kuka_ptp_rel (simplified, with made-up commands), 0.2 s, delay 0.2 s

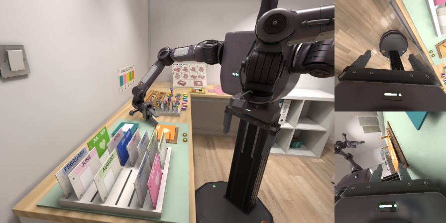R joints 72 77 -128 70 -37 90 -83, 309 -400 58, -1 97 -22, -15 -22 -96, 46. L joints 121 45 -115 117 -76 28 159, 397 161 222, -15 -10 -98, -1 -99 10, 110. Torso joints 718. Base. Camera 839 348 465, -59 -72 -36, -78 63 3

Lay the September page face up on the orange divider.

R: PTP_REL {A1 -0.05, A2 -0.03, A3 0.02, A4 -0.05, A5 0.05, A6 0.03, A7 0.03}
